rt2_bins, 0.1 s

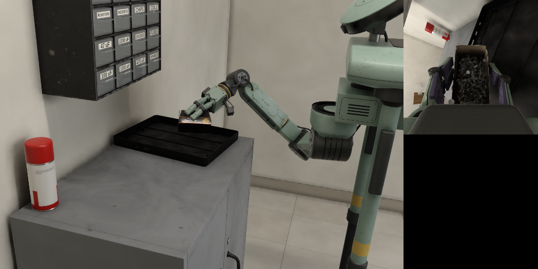R 690 -73 93, 46 76 -46, 28 -61 -74, 72. Camera 248 1203 558, 28 -89 -36, -95 -31 3

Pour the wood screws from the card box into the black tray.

0 128 128 128 145 138 127 128
